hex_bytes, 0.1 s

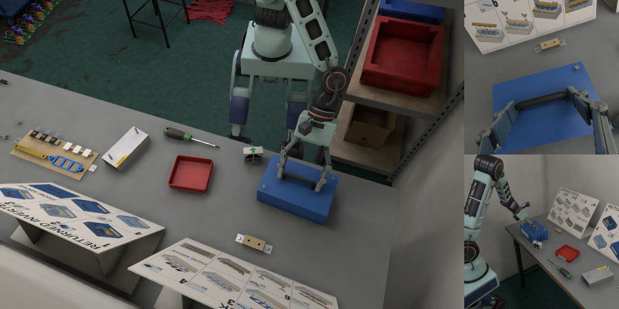R 146 781 409, -24 82 -53, -91 0 41, 94. Base. Camera 875, -5 84 53, 100 5 0

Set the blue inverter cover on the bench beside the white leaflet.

80B8007F0800800800628800800800
